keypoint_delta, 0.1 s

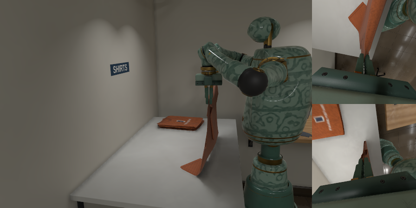R 399 223 1676, 0 100 0, 96 0 -29, 4. L 223 227 1061, 1 100 0, 96 -1 -28, 4. Base. Camera 623, -1 21 98, 100 5 0

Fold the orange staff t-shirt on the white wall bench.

R501493500503501499495501502 L501493499495501502504501499 B500500500
